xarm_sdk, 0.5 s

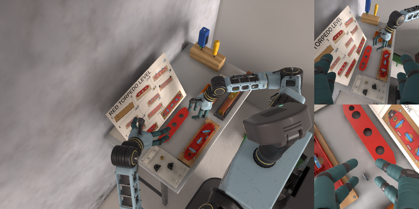R 406 -217 873, 24 38 -89, 84 -54 0, 29, tips 19 -22 131, 19 23 131, -19 23 131, -19 -23 131. L 435 82 1181, 17 -76 -63, -96 -28 9, 112, tips 19 66 131, 19 -66 131, -19 -66 131, -19 66 131. Base. Camera 114 412 2204, 31 -37 -88, -80 -60 -3
right.set_servo_cartesian([406.2, -216.7, 872.8, 179.9, -26.5, 57.4])
right.set_gripper_position(218)
right.move_thumb(18.6, -22.3, 130.8)
right.move_index(18.6, 22.5, 131.1)
right.move_middle(-18.6, 22.8, 131.2)
right.move_ring(-18.6, -22.8, 131.3)
left.set_servo_cartesian([434.9, 82.1, 1180.8, 172.2, -50.4, -67.6])
left.set_gripper_position(850)
left.move_thumb(18.6, 66.1, 131.0)
left.move_index(18.6, -66.2, 131.0)
left.move_middle(-18.6, -66.2, 131.0)
left.move_ring(-18.6, 66.2, 131.0)
base.move(0.0, 0.0, 0.0)

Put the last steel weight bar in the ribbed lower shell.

right.set_servo_cartesian([400.5, -214.2, 863.8, 180.3, -24.6, 79.9])
right.set_gripper_position(215)
right.move_index(18.6, 22.1, 131.0)
right.move_middle(-18.6, 22.9, 131.4)
right.move_ring(-18.6, -22.7, 131.4)
left.set_servo_cartesian([434.9, 82.0, 1180.8, 172.1, -50.4, -67.5])
base.move(-0.1, 0.2, 0.0)
